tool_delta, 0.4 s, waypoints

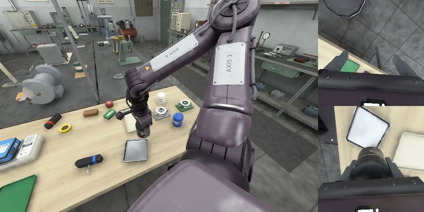R -78 460 351, 1 100 0, -59 0 80, 68. L -462 316 -192, 0 100 0, -59 0 -81, 110. Base. Head -54 41. Camera 593, 0 66 75, 100 0 0

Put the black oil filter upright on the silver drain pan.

R567485546500501500490 L500500500 B500500500
